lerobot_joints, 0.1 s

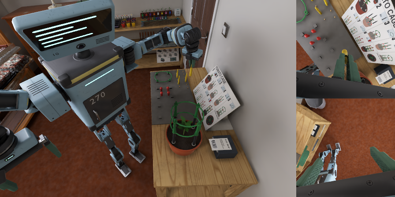R joints -6 135 29 94 134 -94 23, 374 -375 559, 3 0 -100, 0 -100 0, 110. L joints 95 87 -68 113 -92 115 -66, 315 516 395, 0 20 -98, 100 0 0, 7. Torso joints 521. Base. Camera 730 -242 973, -53 45 -72, 71 70 -9
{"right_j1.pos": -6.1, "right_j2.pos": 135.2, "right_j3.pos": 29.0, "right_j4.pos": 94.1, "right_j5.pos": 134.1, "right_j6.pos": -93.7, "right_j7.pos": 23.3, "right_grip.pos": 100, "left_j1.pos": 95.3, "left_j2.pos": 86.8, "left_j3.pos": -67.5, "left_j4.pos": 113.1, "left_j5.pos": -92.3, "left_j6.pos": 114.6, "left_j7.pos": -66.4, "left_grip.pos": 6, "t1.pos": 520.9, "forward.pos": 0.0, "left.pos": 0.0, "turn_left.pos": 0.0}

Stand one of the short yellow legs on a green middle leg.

{"right_j1.pos": -6.0, "right_j2.pos": 135.2, "right_j3.pos": 29.0, "right_j4.pos": 94.1, "right_j5.pos": 134.1, "right_j6.pos": -93.7, "right_j7.pos": 23.3, "right_grip.pos": 100, "left_j1.pos": 108.0, "left_j2.pos": 83.8, "left_j3.pos": -79.7, "left_j4.pos": 112.2, "left_j5.pos": -91.0, "left_j6.pos": 115.0, "left_j7.pos": -63.9, "left_grip.pos": 0, "t1.pos": 520.8, "forward.pos": 0.0, "left.pos": 0.0, "turn_left.pos": 0.0}
